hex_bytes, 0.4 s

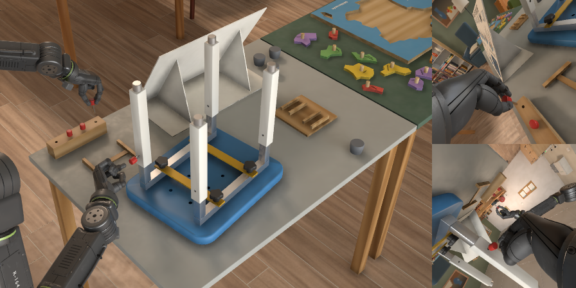R -219 1053 1111, 61 -2 79, -79 0 61, 0, tips 19 38 68, 14 44 106, 5 36 64, -8 34 56, -19 33 51. L -345 1081 1418, 1 100 1, -80 1 -61, 8, tips 12 -27 104, 20 -46 105, 5 -49 105, -9 -36 47, -18 -35 43. Base. Camera 1203, 1 66 75, 100 -1 0

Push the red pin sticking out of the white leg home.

80F7F28C5800800800FFF7F27F37FC7FF7CD7F6800800800800800800800800800800800800800800800FFF80F7FA7F7800800800800800800800800800800800800800800800
